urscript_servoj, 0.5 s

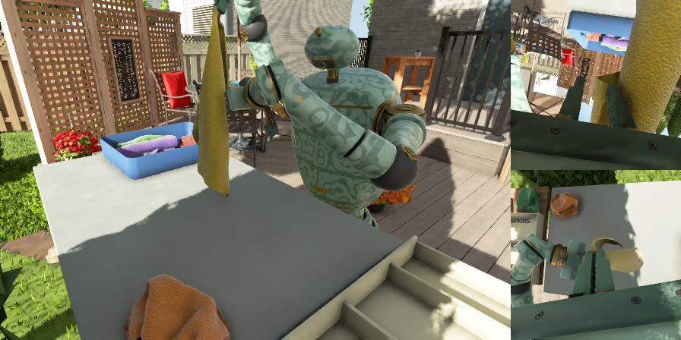R joints 165 2 -95 39 -103 124 -13, 560 -32 1310, 50 21 -84, 27 -96 -8, 3. L joints 102 28 -53 90 149 -84 -13, 536 -9 1078, -18 -89 -41, 98 -20 0, 30. Torso joints 150. Base. Camera 975 620 1232, -58 -72 -39, -78 62 1
servoj([2.8875, 0.0409, -1.6654, 0.6886, -1.8016, 2.1584, -0.2228]) # right
rq_move(249) # right
servoj([1.7742, 0.4863, -0.9279, 1.5751, 2.5931, -1.4685, -0.2294]) # left
rq_move(186) # left
set_torso([0.150])
set_base([0.000, 0.000, 0.0000])

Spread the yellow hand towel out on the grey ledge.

servoj([2.8876, 0.0418, -1.6650, 0.6896, -1.8015, 2.1578, -0.2237]) # right
rq_move(255) # right
set_base([0.000, 0.000, -0.0001])
